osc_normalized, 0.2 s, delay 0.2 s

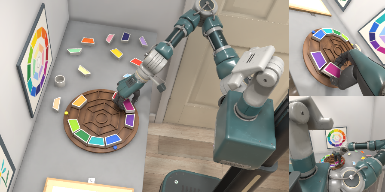R 452 -95 52, -1 0 -100, 80 60 -1, 30, tips 15 24 124, 23 69 125, 6 69 125, -10 43 56, -22 42 51. Base. Camera 359 693 1181, 2 -60 -80, -98 -19 11

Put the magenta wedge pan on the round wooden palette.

[-0.002, 0.003, -0.017, 0.000, 0.000, 0.000, 0.69, 0.000, 0.000, 0.000, 0.000, 0.000, 0.000, 0.000, 0.000, 0.000, 0.000, 0.000, 0.000, 0.000, 0.000, 0.000, 0.000, 0.000, 0.000]
